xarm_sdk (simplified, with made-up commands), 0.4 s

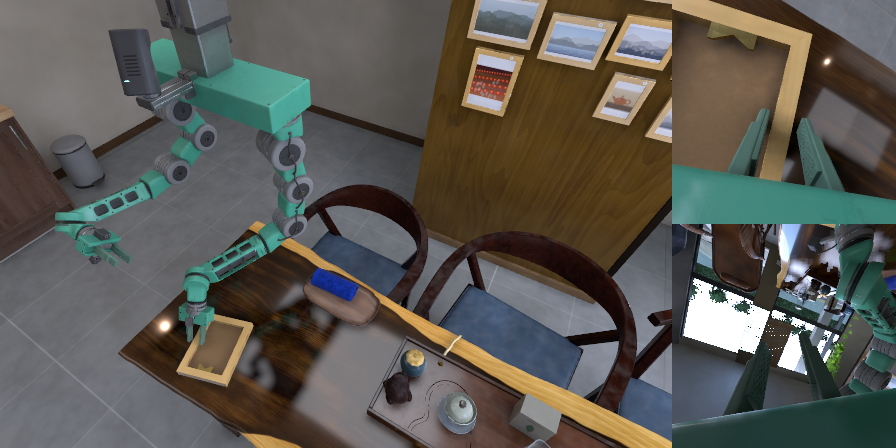R 463 -47 374, 1 98 -19, -80 -10 -58, 37. L 458 121 19, 49 16 -86, 30 -95 0, 37. Base. Camera 734 886 1289, -59 -36 -72, -52 85 0
right.set_servo_cartesian([462.6, -47.2, 374.0, -108.1, 52.1, -15.2])
right.set_gripper_position(302)
left.set_servo_cartesian([457.9, 121.1, 18.8, -179.8, -31.0, 17.6])
left.set_gripper_position(301)
base.move(0.0, 0.0, 0.0)

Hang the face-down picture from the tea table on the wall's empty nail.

right.set_servo_cartesian([462.7, -47.3, 374.0, -108.0, 52.1, -15.1])
left.set_servo_cartesian([458.7, 121.7, 14.8, -179.9, -31.0, 17.6])
left.set_gripper_position(0)
